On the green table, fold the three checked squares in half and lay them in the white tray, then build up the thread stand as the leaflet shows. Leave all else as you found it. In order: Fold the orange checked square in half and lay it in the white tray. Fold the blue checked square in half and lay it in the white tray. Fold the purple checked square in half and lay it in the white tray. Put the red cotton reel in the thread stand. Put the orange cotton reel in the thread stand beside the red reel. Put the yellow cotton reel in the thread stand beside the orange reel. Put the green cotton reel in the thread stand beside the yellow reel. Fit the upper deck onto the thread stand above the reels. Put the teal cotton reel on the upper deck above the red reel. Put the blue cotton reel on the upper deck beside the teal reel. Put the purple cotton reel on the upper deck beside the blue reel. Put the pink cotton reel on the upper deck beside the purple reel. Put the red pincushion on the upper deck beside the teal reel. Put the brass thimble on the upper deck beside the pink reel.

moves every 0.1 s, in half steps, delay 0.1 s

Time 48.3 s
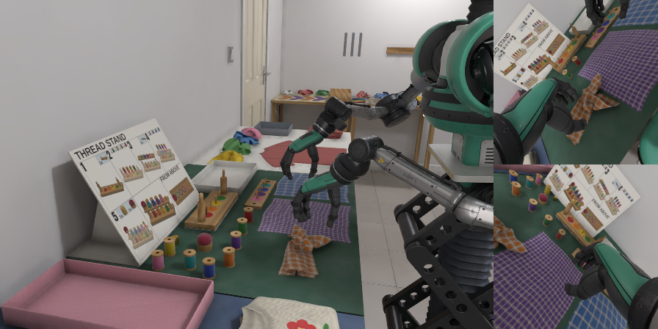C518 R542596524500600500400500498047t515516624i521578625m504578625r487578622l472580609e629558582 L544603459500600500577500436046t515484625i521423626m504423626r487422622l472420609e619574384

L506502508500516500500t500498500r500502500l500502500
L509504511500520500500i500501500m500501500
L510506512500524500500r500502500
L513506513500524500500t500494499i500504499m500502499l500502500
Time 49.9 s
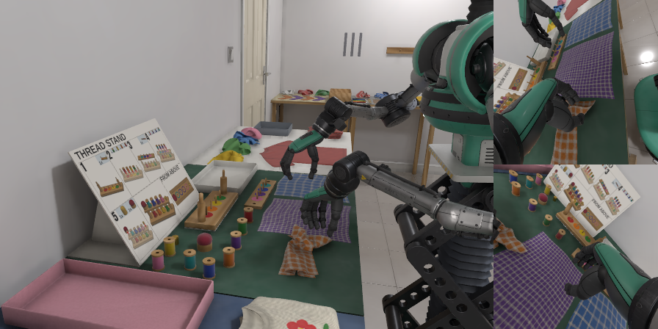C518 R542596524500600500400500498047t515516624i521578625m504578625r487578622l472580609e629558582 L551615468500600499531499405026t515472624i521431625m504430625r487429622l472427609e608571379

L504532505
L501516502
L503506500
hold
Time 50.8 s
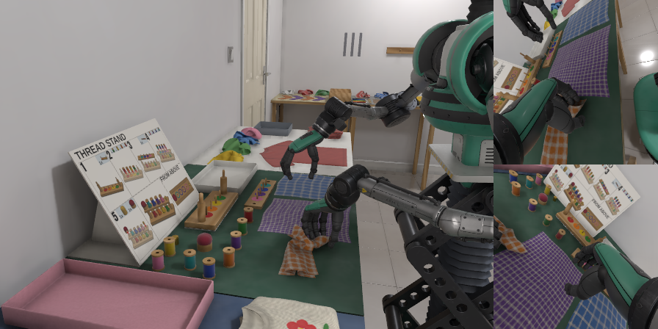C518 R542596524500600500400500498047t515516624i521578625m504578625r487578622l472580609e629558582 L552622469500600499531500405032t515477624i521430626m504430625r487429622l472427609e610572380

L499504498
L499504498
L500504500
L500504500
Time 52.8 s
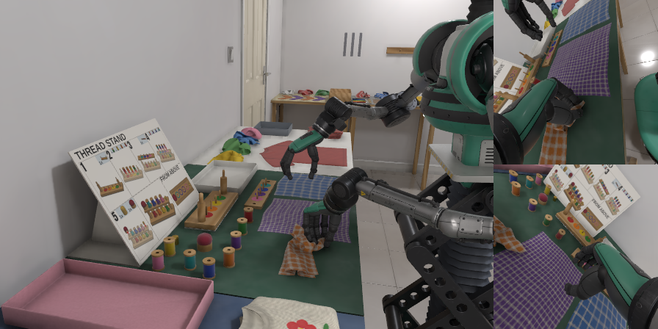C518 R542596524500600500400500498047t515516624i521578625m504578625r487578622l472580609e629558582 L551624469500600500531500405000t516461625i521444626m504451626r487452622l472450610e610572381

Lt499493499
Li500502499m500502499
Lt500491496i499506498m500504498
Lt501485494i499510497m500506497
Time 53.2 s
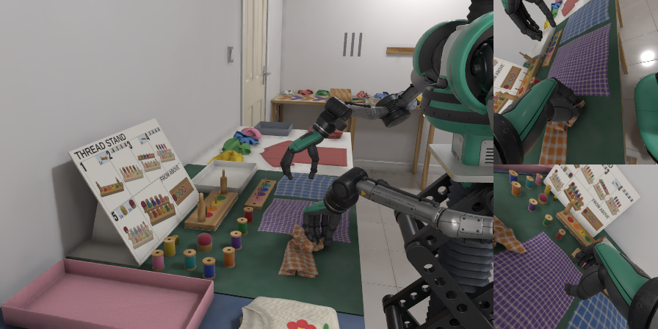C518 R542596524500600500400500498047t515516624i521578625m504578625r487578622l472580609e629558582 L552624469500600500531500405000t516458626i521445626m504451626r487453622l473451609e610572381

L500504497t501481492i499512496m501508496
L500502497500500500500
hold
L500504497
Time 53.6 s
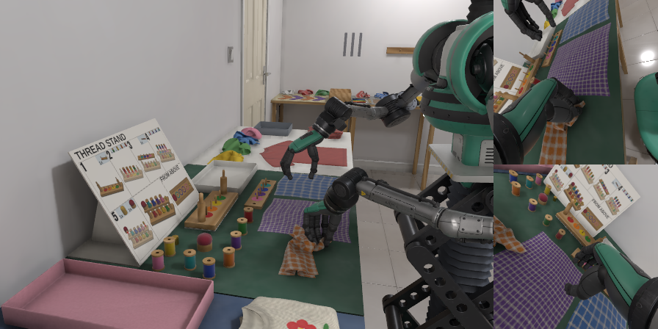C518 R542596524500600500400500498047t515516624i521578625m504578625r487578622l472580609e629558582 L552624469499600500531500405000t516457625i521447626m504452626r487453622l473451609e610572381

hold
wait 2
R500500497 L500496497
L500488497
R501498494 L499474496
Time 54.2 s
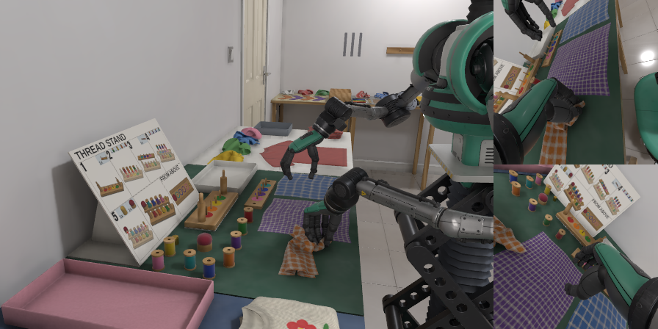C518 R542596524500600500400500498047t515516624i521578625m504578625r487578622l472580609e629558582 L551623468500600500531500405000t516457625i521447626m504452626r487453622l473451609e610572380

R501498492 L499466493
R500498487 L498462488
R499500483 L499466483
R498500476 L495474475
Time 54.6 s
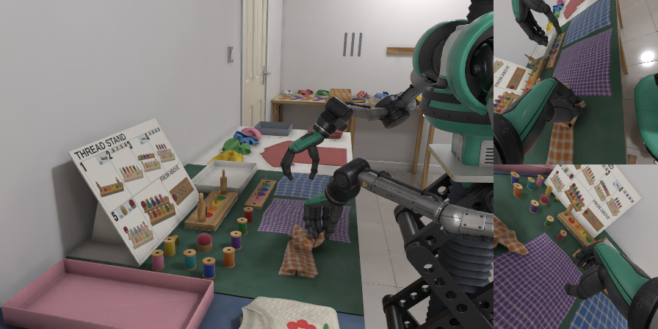C518 R542596522500600500400500498047t515516624i521578625m504578625r487578622l472580609e629558581 L551617467499600500531500405000t516457625i521447626m504452626r487453622l473451609e609570378

R498500468 L491482466
R495500463 L486484457
R493502459 L484486449
R493502457 L482490443
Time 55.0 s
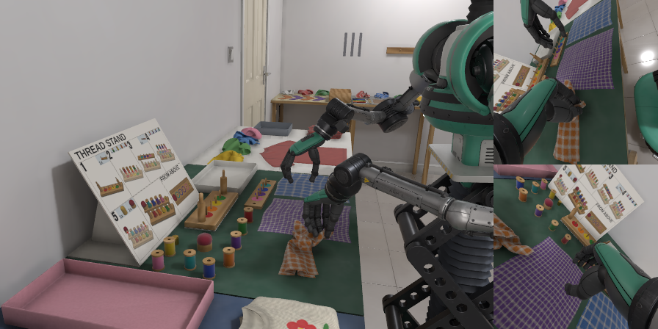C518 R541596516500600499400500498047t515516624i521578625m504578625r487578622l472580609e626561578 L549613459499600500531500405000t516457625i521447626m504452626r487453622l473451609e609566373

R492502452 L479492440e505468465
R494502451e469512468 L478494438e506468469
R494504451 L478496438e506468472
R493502454500498500500 L479496440e505468475
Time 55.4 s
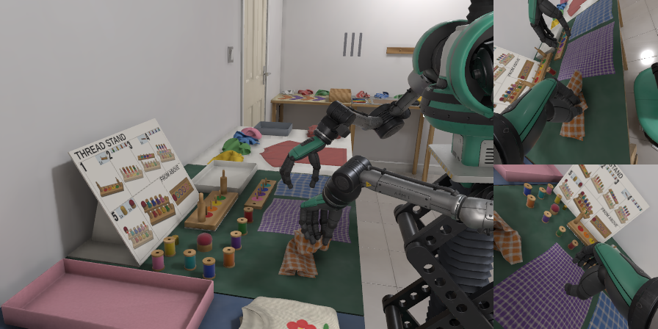C518 R540597506500600500400500499047t515516624i521578625m504578625r487578622l472580609e620565571 L545611447499600500531500405000t516457625i521447626m504452626r487453622l473451609e610559366

R493504454 L480498444
R496506454500496500500 L481500445
R496508454500496500500 L480500447499498498500
R497508456501494502500 L480500447
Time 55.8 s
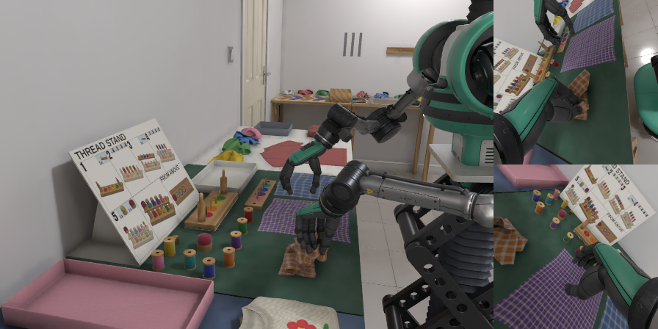C518 R538598497500600500400500497047t515516624i521578625m504578625r487578622l472580609e615567565 L541611436500600500531500405000t516457625i521447626m504452626r487453622l473451609e611554361

R496508457501494502500 L478500448500496500500
R496510457500494500500 L480502447
R496512454500496500500 L478502448500498500500
R497514456500496500500 L480502450499498498500
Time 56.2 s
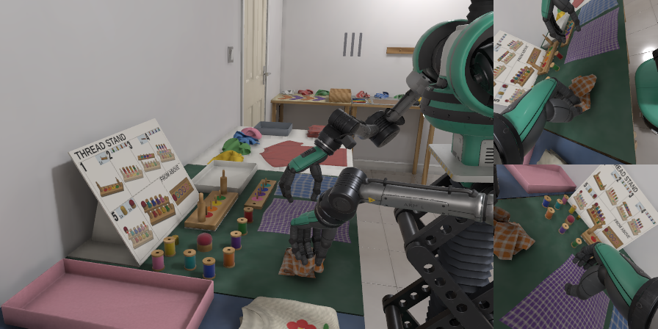C518 R537600488500600500400500493047t515516624i521578625m504578625r487578622l472580609e612569559 L537611425500600500533500406000t516457625i521447626m504452626r487453622l473451609e613550359

R497514458500496500500 L481502454
R498510466500496500500 L483502460499498498500
R500508472 L486502467500498500500
R501508479500498500500 L490502475498498501500
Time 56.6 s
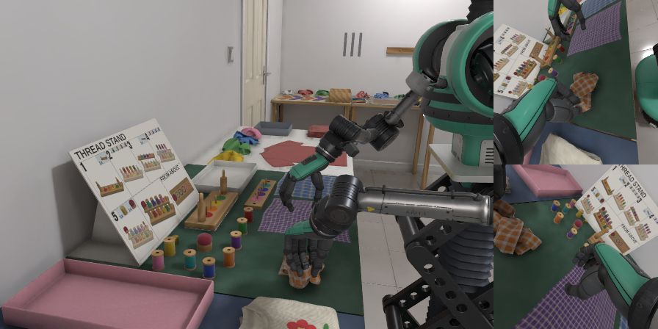C518 R537603480500600501400501490047t515516624i521578625m504578625r487578622l472580609e609570552 L533612416501600500535500406000t516457625i521447626m504452626r487453622l473451609e613549358

R500506484 L493502482
hold
L497500497
R500500500
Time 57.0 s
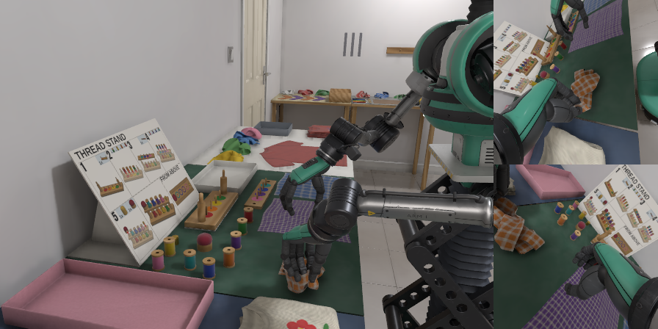C518 R537604477501600500401501490047t515516624i521578625m504578625r487578622l472580609e608571550 L532612413500600500535500406000t516457625i521447626m504452626r487453622l473451609e613548358

R500500500
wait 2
L500490503503498500500
L499482506
L498472510504496502500
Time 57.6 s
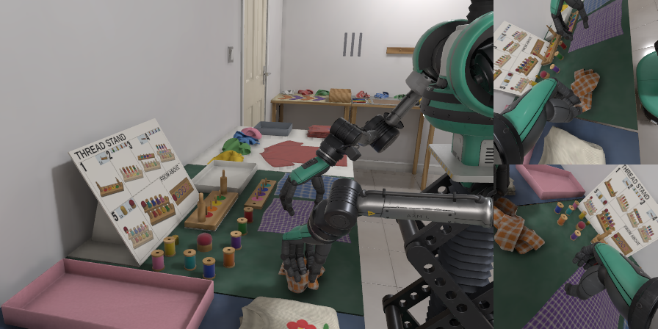C518 R537604477501600500401501490047t515516624i521578625m504578625r487578622l472580609e608571550 L532612413500600500536500407000t516457625i521447626m504452626r487453622l473451609e613549358

L496464514507496502500
L494452518511496504500
L494442521511496504500
L494438521511494504500m500506497
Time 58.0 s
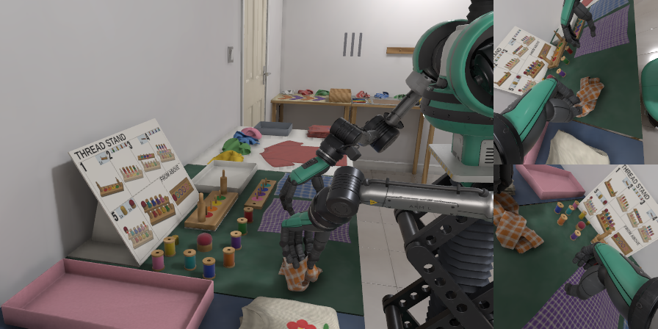C518 R537604477501600500401501490047t515516624i521578625m504578625r487578622l472580609e608571550 L531605416498600505538505408000t516457625i521447626m504452626r487453622l473451609e614548358

L492436519511492504500
L491438518512492506500
L490436516512494506500
L490436513513494507500
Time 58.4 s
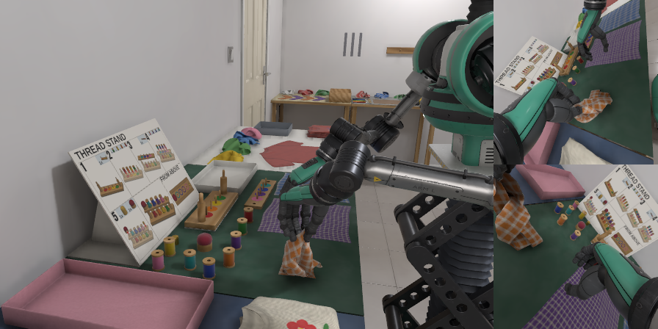C518 R537604477501600500401501490047t515516624i521578625m504578625r487578622l472580609e608571550 L529592420494599512542513410000t516457625i521447626m503452626r487453622l473451609e615549358

L490436513515492509500
L490438510518492509500
L490438510519492510500
L490436510519492510500
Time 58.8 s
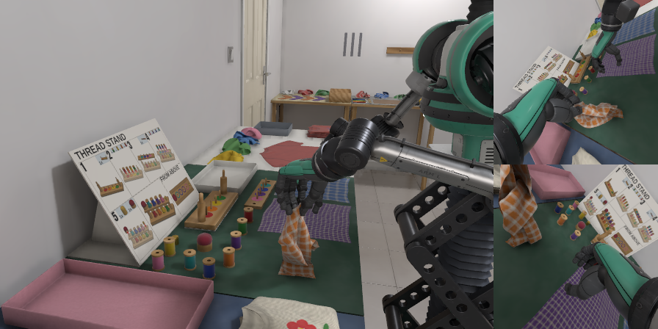C518 R537604477501600500401501490047t515516624i521578625m504578625r487578622l472580609e608571550 L527579423488597522546525414000t516457625i521447626m503452626r487453622l473451609e617551359

L490436510519492510500
L489436512520492512500
L490438510520492512500e505512509
L490438510519492510500
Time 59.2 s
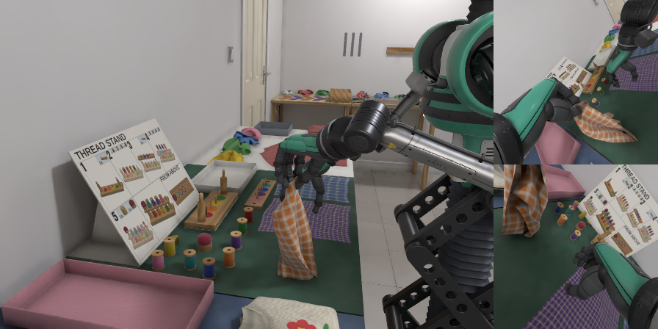C518 R537604477501600500401501490047t515516624i521578625m504578625r487578622l472580609e608571550 L524566425479592533548539421000t516457625i521447626m503453626r487453622l473451609e618554362

L491440508518492509500
L491444508516492510500
L492454506513494510500
L495466504511496507500
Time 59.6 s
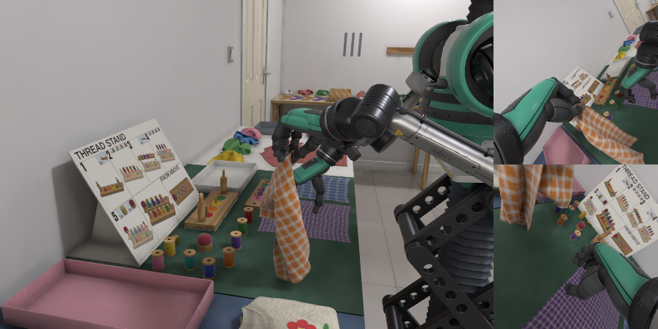C518 R537604477501600500401501490047t515516624i521578625m504578625r487578622l472580609e608571550 L522554427470586543549552430000t516457625i521447626m503453626r487453622l473451609e618556363

L497476503508496504500
hold
hold
hold
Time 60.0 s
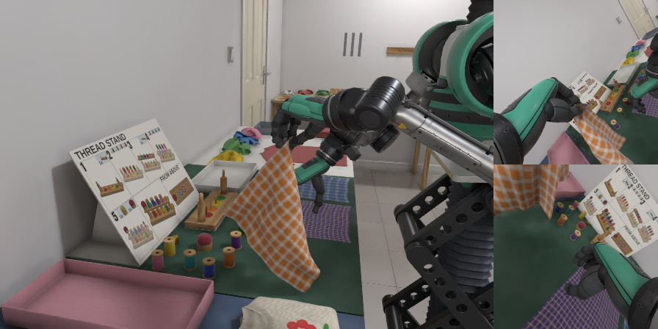C518 R537604477501600500401501490047t515516624i521578625m504578625r487578622l472580609e608571550 L521549428466582546549557434000t516457625i521447626m503453626r487453622l473451609e618557364

hold
hold
hold
L500498500
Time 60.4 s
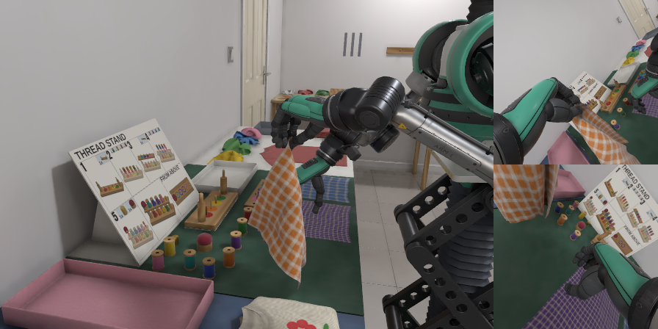C518 R537604477501600500401501490047t515516624i521578625m504578625r487578622l472580609e608571550 L521549428466582546549557434000t516457625i521447626m503453626r487453622l473451609e618557364

hold
hold
hold
hold
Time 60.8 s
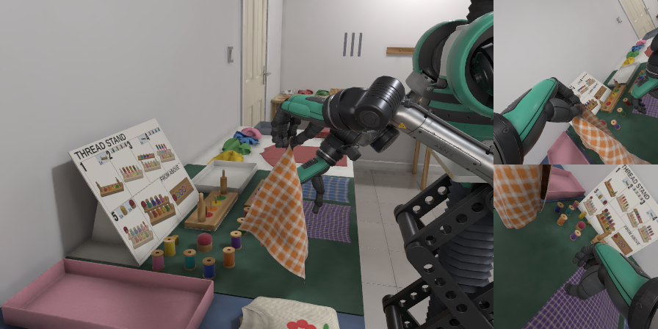C518 R537604477501600500401501490047t515516624i521578625m504578625r487578622l472580609e608571550 L521548428466582546549557434000t516457625i521447626m503453626r487453622l473451609e618557364

hold
hold
hold
hold
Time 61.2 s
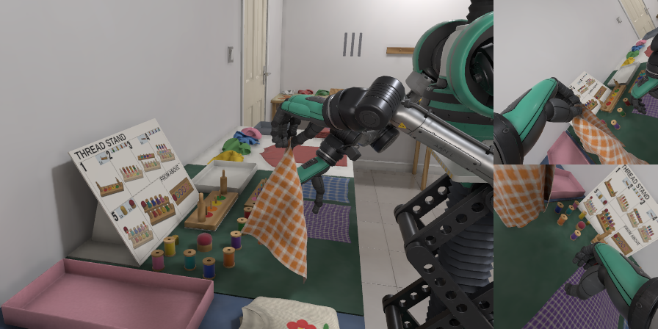C518 R537604477501600500401501490047t515516624i521578625m504578625r487578622l472580609e608571550 L521548428466582546549557434000t516457625i521447626m503453626r487453622l473451609e618557364

hold
hold
hold
hold
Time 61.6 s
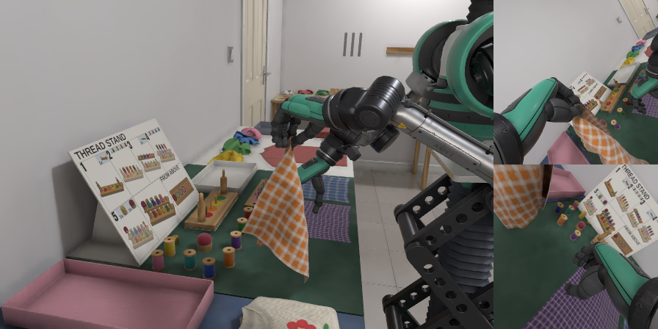C518 R537604477501600500401501490047t515516624i521578625m504578625r487578622l472580609e608571550 L521548428466582546549557434000t516457625i521447626m503453626r487453622l473451609e618557364

hold
hold
hold
hold
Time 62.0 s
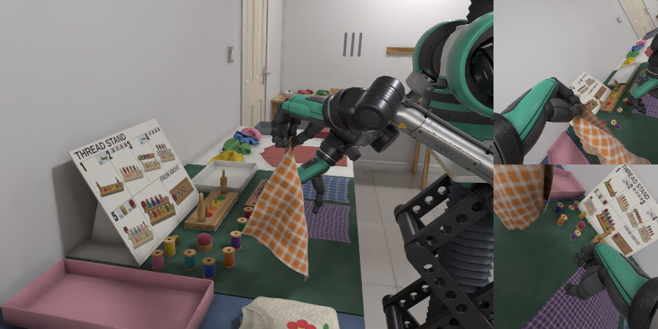C518 R537604477501600500401501490047t515516624i521578625m504578625r487578622l472580609e608571550 L521548428466582546549557434000t516457625i521447626m503453626r487453622l473451609e618557364

hold
hold
hold
hold
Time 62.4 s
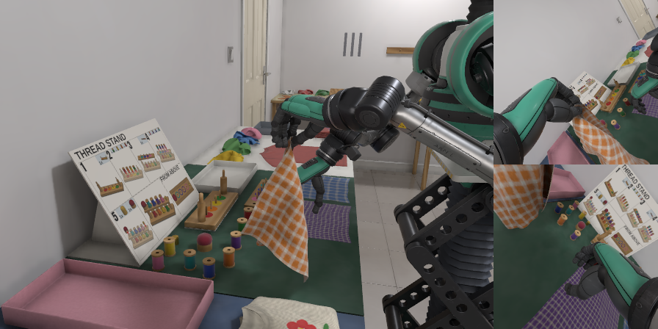C518 R537604477501600500401501490047t515516624i521578625m504578625r487578622l472580609e608571550 L521548428466582546549557434000t516457625i521447626m503453626r487453622l473451609e618557364

hold
hold
hold
hold
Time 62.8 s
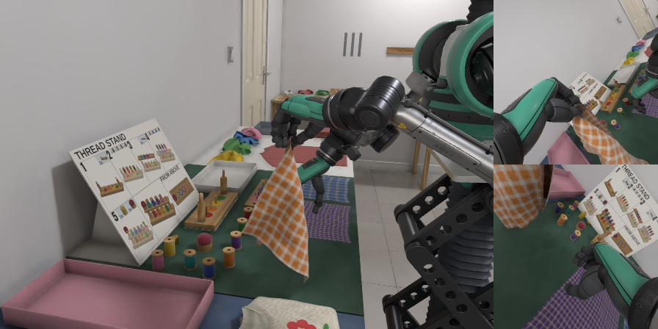C518 R537604477501600500401501490047t515516624i521578625m504578625r487578622l472580609e608571550 L521548428466582546549557434000t516457625i521447626m503453626r487453622l473451609e618557364

hold
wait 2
R500498500498500501500
R500498500496502501500
R501498502493506501500
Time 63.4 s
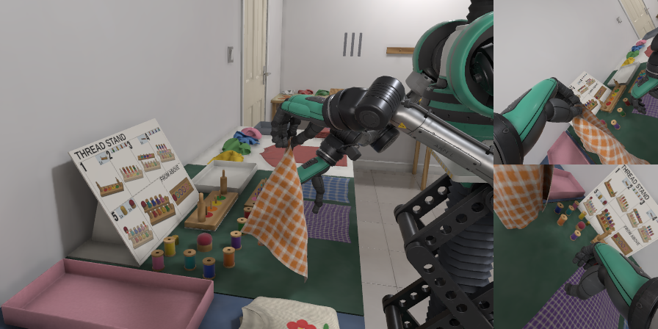C518 R537603477500600500401500490047t515516624i521578625m504578625r487578622l472580609e608571550 L521548428466582546549557434000t516457625i521447626m503453626r487453622l473451609e618557364

R501498502490508500500
R500496500487510503500e509502508
R500494497485510504500
R500494497484512503500
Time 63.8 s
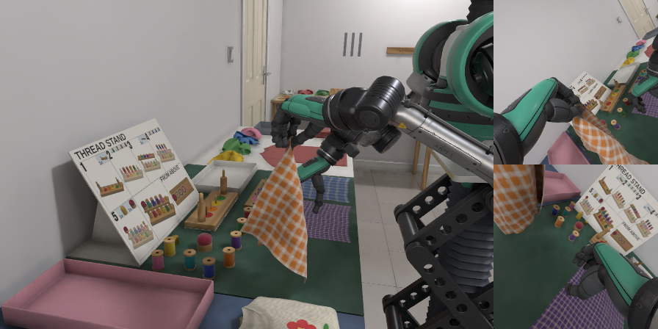C518 R537603477499600492400498496047t515516624i521578625m504578625r487578622l472580609e610572551 L521548428466582546549557434000t516457625i521447626m503453626r487453622l473451609e618557364

R499494496481514502500
R498496494480516504500
R499496493480516504500
R498496491480514504500
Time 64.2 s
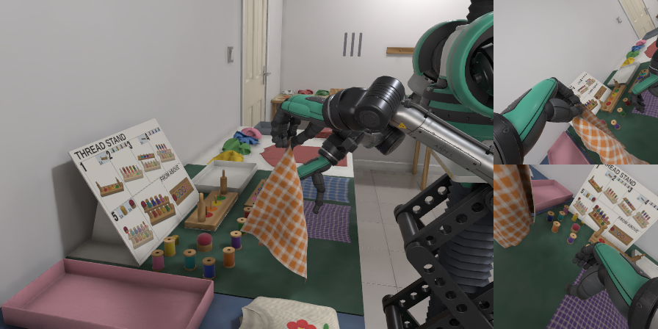C518 R536602476495598480400496506047t515516624i521578625m504578625r487578622l472580609e614574551 L521548428466582546549557434000t516457625i521447626m503453626r487453622l473451609e618557364

R497494490480514504500
R497494490481516502500
R497496487481516502500
R494496487480516504500
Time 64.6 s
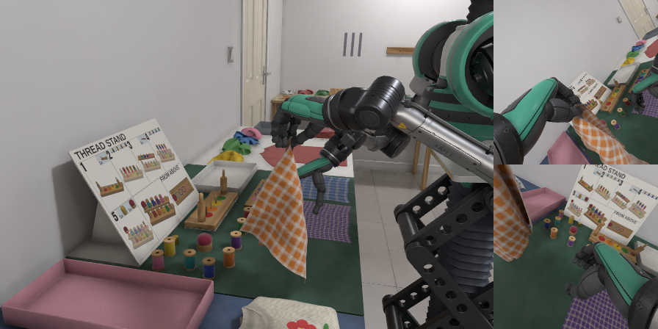C518 R536601473491594468401496517047t515516624i521578625m504578625r487578622l472580609e618576550 L521548428466582546549557434000t516457625i521447626m503453626r487453622l473451609e618557364

R494496487480514504500
R496496485480514504500
R495496484480516504500
R495498484480516504500
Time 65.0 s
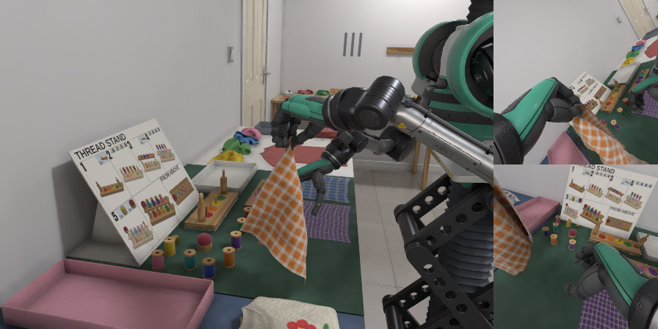C518 R534600470484588456404497527047t515516624i521578625m504578625r487578622l472580609e622578547 L521548428466582546549557434000t516457625i521447626m503453626r487453622l473451609e618557364

R493496482480516504500
R493496482480516504500
R492496481480516504500e513506481
R494498479481516505500
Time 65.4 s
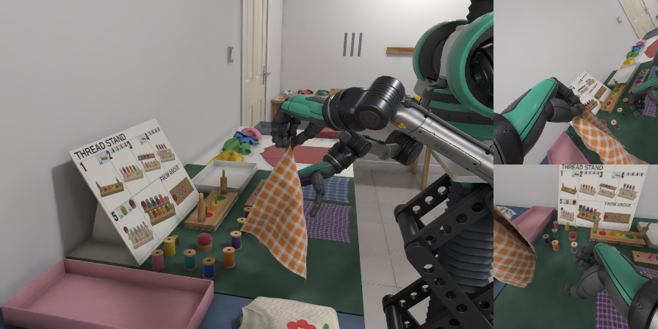C518 R533599466477581446407499538047t515516624i521578625m504578625r487578622l472580609e625580543 L521548428466582546549557434000t516457625i521447626m503453626r487453622l473451609e618557364

R491498476484516508500
R490498472485516510500
R486496467483516511500
R487498465483516511500
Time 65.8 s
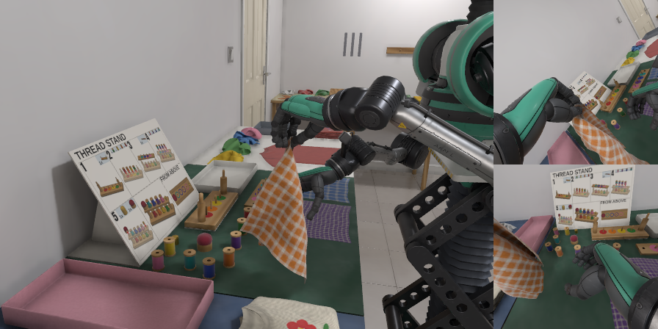C518 R530599461467573440412499548047t515516624i521578625m504578625r487578622l472580609e628582537 L521548428466582546549557434000t516457625i521447626m503453626r487453622l473451609e618557364

R484498464485516510500
R485498466486516509500
R485498469486514509500e501500460
R487500472488512507500e496500473
